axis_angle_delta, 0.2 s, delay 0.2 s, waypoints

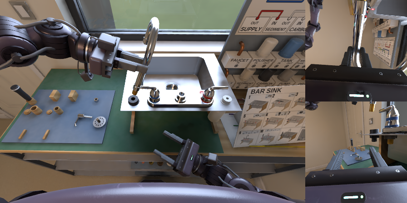R 290 -33 184, 46 86 19, 88 -47 0, 66. L 417 26 423, -2 -95 -32, 100 -2 0, 19. Base. Head 0 53. Camera 128 0 646, 60 0 -80, 0 -100 0

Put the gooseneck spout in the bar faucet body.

right position: 0.0 -0.1 0.0; rotation: 0.86 -0.51 -0.09 0.4
left position: 1.1 -9.2 0.2; rotation: -1.00 0.00 0.05 13.4; gripper: 0.0
base: 0.0 0.0 0.0
head: 0.2 -0.6
